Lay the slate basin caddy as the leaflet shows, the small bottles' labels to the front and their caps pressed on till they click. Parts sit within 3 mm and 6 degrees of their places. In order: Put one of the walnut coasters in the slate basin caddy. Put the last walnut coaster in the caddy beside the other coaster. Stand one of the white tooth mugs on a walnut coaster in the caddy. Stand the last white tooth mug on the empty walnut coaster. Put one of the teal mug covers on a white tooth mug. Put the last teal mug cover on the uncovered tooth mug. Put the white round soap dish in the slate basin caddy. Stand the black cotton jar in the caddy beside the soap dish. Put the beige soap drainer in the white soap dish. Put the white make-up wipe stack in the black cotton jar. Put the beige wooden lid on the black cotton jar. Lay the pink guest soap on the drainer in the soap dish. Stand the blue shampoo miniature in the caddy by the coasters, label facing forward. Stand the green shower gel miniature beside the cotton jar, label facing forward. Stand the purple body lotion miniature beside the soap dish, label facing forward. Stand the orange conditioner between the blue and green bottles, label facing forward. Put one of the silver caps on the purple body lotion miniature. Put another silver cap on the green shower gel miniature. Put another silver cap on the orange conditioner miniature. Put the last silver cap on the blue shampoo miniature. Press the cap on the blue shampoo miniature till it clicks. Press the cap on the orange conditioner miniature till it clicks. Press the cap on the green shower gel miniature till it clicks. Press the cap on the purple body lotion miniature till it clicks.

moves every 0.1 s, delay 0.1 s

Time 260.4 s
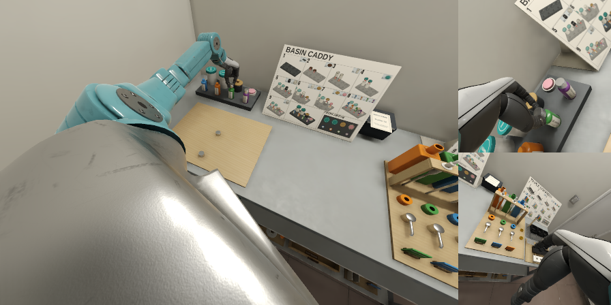C556 R639569206500600500583500556096t515488623i521606624m504606625e593565141 L506608428500600500428500430008t515469625i515436626m507455563e456566349

hold
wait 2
Lt501496499i501505499
Lt500499500i500501500
Lt500501500i500499500
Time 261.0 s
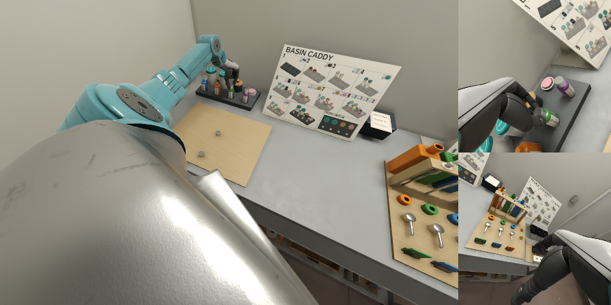C556 R639569206500600500583500556096t515488623i521606624m504606625e593565141 L506610429500600500428500430009t515469625i515436626m507455563e456567349

Lt500502500i500498500
Lt500502500i500498500
Lt500503500i500497500
Lt500506500i500495500m500501504
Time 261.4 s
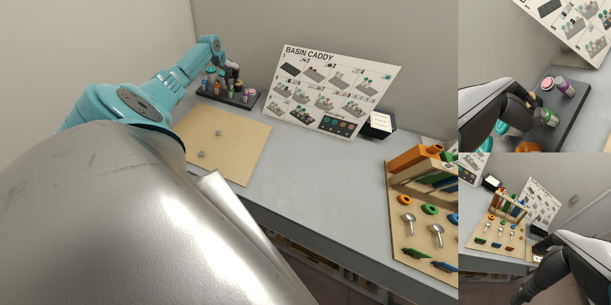C556 R639569206500600500583500556096t515488623i521606624m504606625e593565141 L506610429500600500428500430012t515472625i515434626m507455563e456567349

Lt500505500i500496500m500502507
Li500498499m500501509
hold
Lm499499504
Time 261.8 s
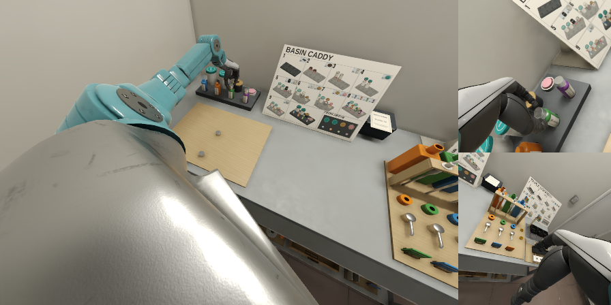C556 R639569206500600500583500556096t515488623i521606624m504606625e593565141 L506610429500600500428500430018t515477625i515430626m507457569e456567349

hold
Lm500500502
L500499500
Lm500500501
L500499500t500499499
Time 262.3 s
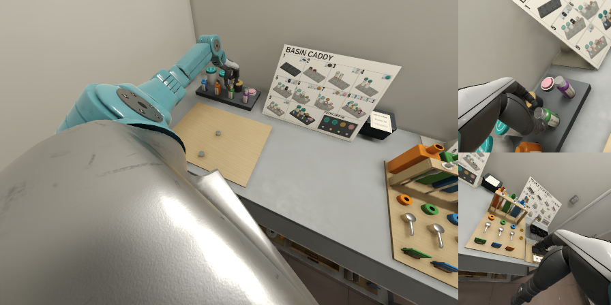C556 R639569206500600500583500556096t515488623i521606624m504606625e593565141 L506610429500600500428500430019t515477625i515429625m506457574e456567349

L500495500
L500487500
L499481494500501500500t500502500i500499500
L496477484500502500500
